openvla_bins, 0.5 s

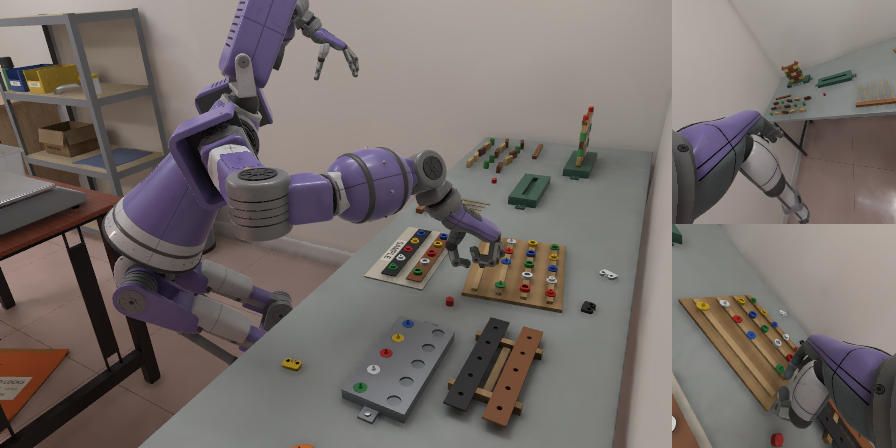R 260 86 921, 5 92 38, 99 0 -13, 5, tips 17 32 106, 18 61 108, 7 44 74, -10 40 66. L 0 -453 1489, 6 90 43, -99 11 -9, 96, tips 15 12 123, 21 -106 124, 4 -106 125, -13 -107 122. Camera 541, -6 -90 -43

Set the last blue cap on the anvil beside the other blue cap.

181 110 167 137 128 127 14 128 128 128 128 128 128 128 128 128 128 128 128 128 128 128 128 128 128 255 128 128 128 128 128 128 128 128 128 128 128 128
